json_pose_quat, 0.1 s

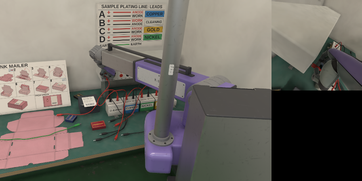R 655 449 181, 12 25 -96, 41 -90 -18, 0, tips 17 38 105, 19 57 104, 7 33 70, -8 29 64, -17 31 56. Base. Camera -673 277 819, 88 -1 -47, 2 -100 5
{"arm": {"position": [0.655, 0.449, 0.181], "rotation": [0.109, -0.970, -0.201, -0.087], "gripper": 0.000, "thumb": [0.017, 0.038, 0.105], "index": [0.019, 0.057, 0.104], "middle": [0.007, 0.033, 0.070], "ring": [-0.008, 0.029, 0.064], "little": [-0.017, 0.031, 0.056]}, "base": [0.000, 0.000, 0.000]}

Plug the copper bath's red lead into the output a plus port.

{"arm": {"position": [0.661, 0.452, 0.180], "rotation": [0.103, -0.974, -0.180, -0.087], "thumb": [0.021, 0.060, 0.084], "index": [0.023, 0.039, 0.092], "ring": [-0.008, 0.029, 0.063], "little": [-0.016, 0.031, 0.057]}}
